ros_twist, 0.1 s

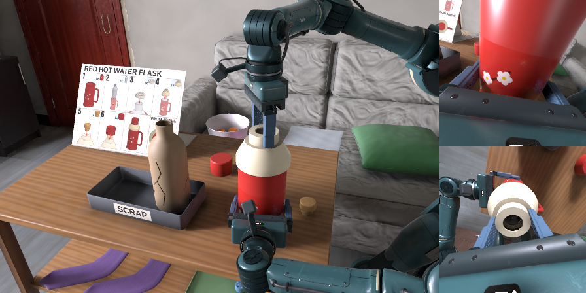R 526 -28 272, -1 0 -100, 18 -98 0, 60. L 525 -31 90, -18 -98 -6, -98 18 -1, 105. Base. Camera 620 603 596, -1 -88 -48, -100 3 -4

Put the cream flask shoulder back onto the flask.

right_twist: {linear: {x: 0.000, y: 0.000, z: 0.000}, angular: {x: 0.00, y: 0.00, z: 0.00}}
right_gripper: {position: 0.050}
left_twist: {linear: {x: 0.000, y: 0.000, z: 0.000}, angular: {x: 0.00, y: 0.00, z: 0.00}}
left_gripper: {position: 0.095}
cmd_vel: {linear: {x: 0.000, y: 0.000}, angular: {z: 0.00}}
